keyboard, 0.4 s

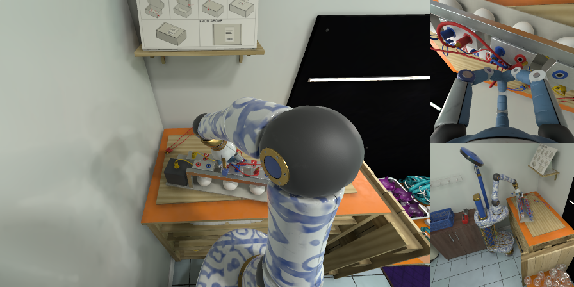R 68 538 431, 38 89 24, -84 22 50, 0, tips 0 -7 135, 5 4 134, -7 5 135. Base. Head -3 46. Camera 1597, 0 72 70, 100 0 0

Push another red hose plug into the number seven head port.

> a16 r5 s9 k2 j3
